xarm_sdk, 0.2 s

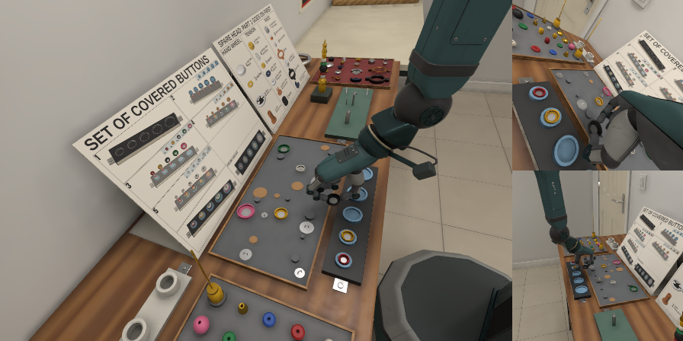R 408 308 44, 2 2 -100, 77 64 3, 13, tips 17 27 106, 17 66 108, 7 44 66. Camera 253 643 474, 55 -49 -68, -74 -67 -12
arm.set_servo_cartesian([407.5, 308.4, 44.0, 178.3, 0.0, 129.6])
arm.set_gripper_position(114)
arm.move_thumb(16.9, 26.8, 105.9)
arm.move_index(17.3, 65.6, 108.3)
arm.move_middle(6.6, 43.6, 66.3)

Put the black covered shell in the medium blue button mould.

arm.set_servo_cartesian([380.5, 300.9, 41.9, 178.3, 0.0, 131.1])
arm.set_gripper_position(95)
arm.move_thumb(16.8, 27.9, 105.1)
arm.move_index(17.5, 62.3, 107.1)
arm.move_middle(6.6, 43.6, 66.2)
